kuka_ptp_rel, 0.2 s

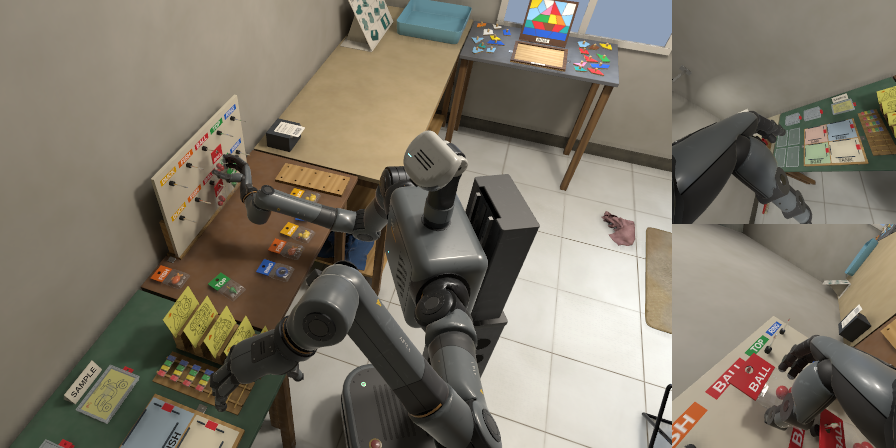R joints 6 20 17 100 111 54 -15, 587 -587 1023, 86 -47 17, -49 -87 6, 53, tips 17 9 124, 27 79 124, 6 78 124, -15 77 121. L joints 57 97 -3 105 98 -103 31, 467 387 1355, 0 0 -100, -100 0 0, 96, tips 17 13 122, 29 -106 123, 6 -107 125, -18 -107 121. Torso joints 652. Base. Camera 414 778 2098, -11 -69 -71, -99 15 1

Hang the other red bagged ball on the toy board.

R: PTP_REL {A1 1.75, A2 1.47, A3 -0.45, A4 -2.75, A5 0.29, A6 0.18, A7 0.94}
R: GRIP(38.1)
L: PTP_REL {A1 0.39, A2 -0.18, A3 -0.29, A4 -0.06, A5 -0.13, A6 -0.15, A7 0.03}
